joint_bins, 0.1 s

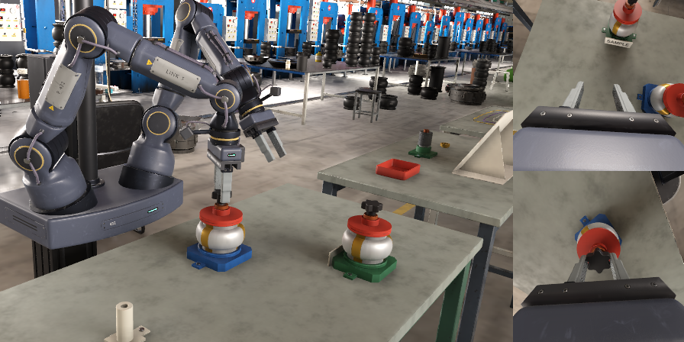R joints -32 41 -5 82 -16 68 158, 486 -11 159, 0 0 -100, -84 54 0, 42. L joints 35 2 42 124 -57 30 -130, 458 241 201, 60 6 -80, 10 -99 0, 55. Torso joints 518. Base. Camera 1200 -877 554, -56 78 -29, 80 60 6

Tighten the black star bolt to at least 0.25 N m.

127 128 127 128 129 128 132 127 128 128 128 128 128 128 128 126 128 128 128 128
